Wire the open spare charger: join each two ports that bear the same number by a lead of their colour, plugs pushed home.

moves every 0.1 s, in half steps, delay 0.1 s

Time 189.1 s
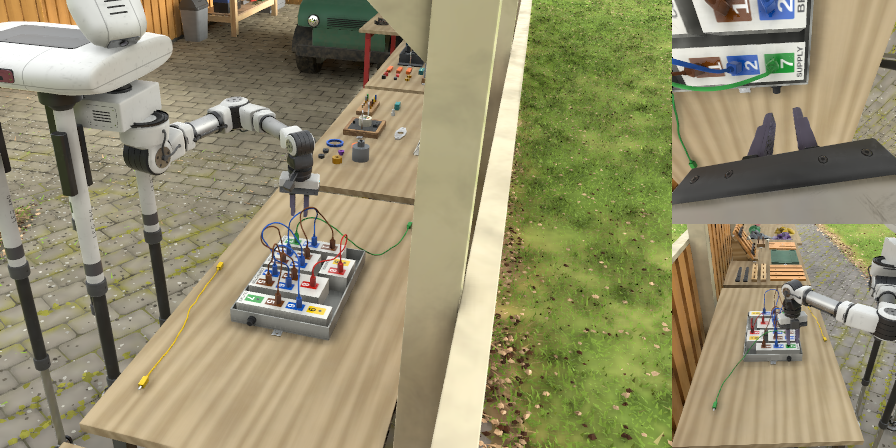C528 R479729679497600506400496506026e426674746

R520498514488462500500
R522498513490460499500
R522502513489460497500
R523500512489460497500
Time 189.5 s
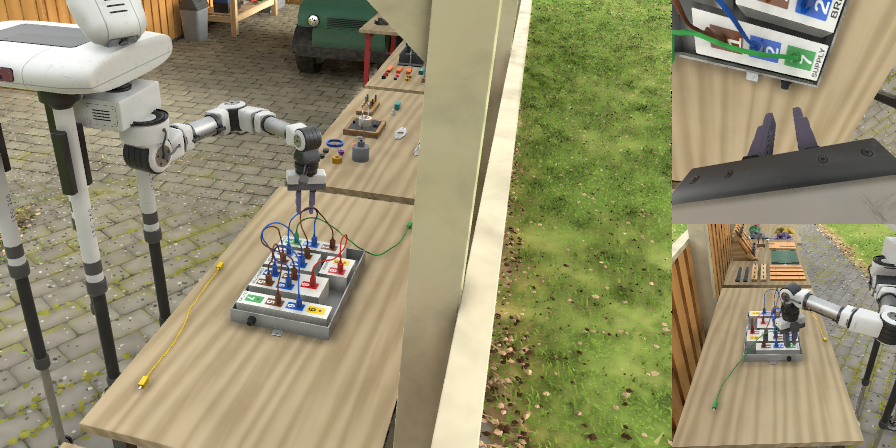C528 R483728682496600498402496479026e424677747

R526500512489462497500
R528500511488462496500
R531502512488462496500
R531502512490460495500
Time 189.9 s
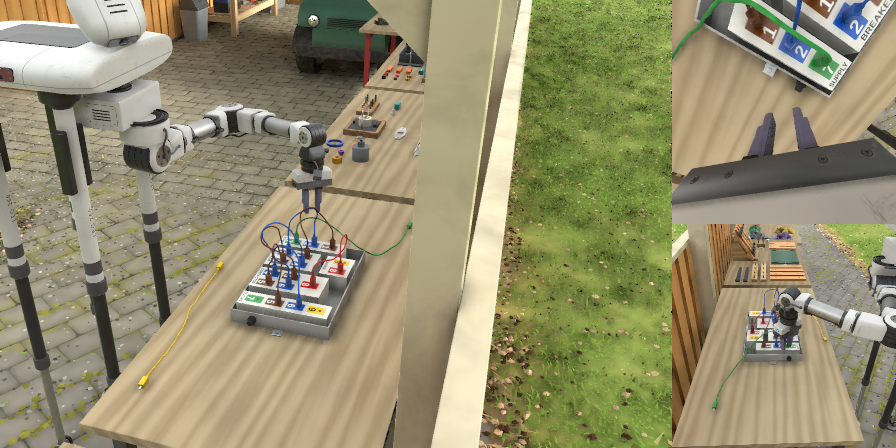C528 R488728684500599489412495454026e422680749

R534502510491462494500
R537502510490462492500
R537502510490462492500
R538502512490460492500
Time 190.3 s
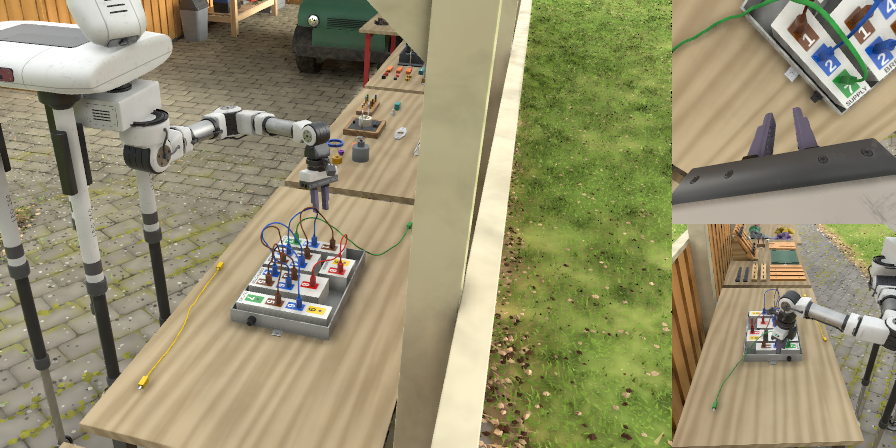C528 R495729686508598483427495432026e420682750

R540502511492460491500
R542502512492460491500
R542504512494462490500
R543504513494462490500
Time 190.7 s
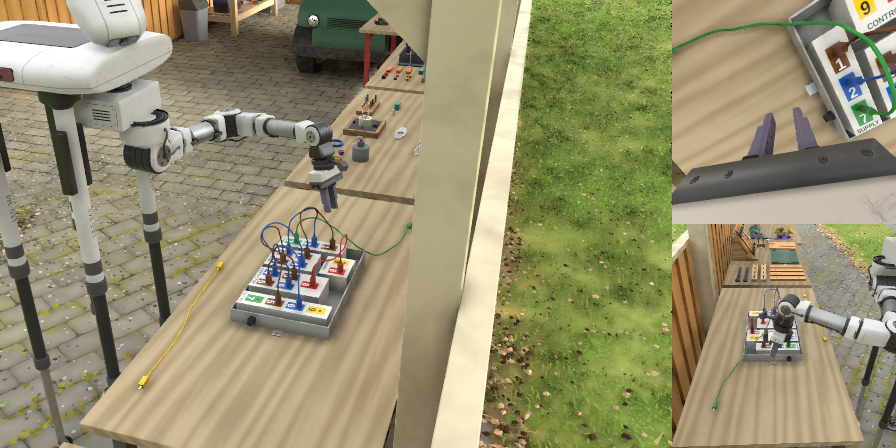C528 R503729688519597482448494415026e419684750

R541504513494462490500
R543502513495460489500
R543502513495460489500
R544502515497460488500
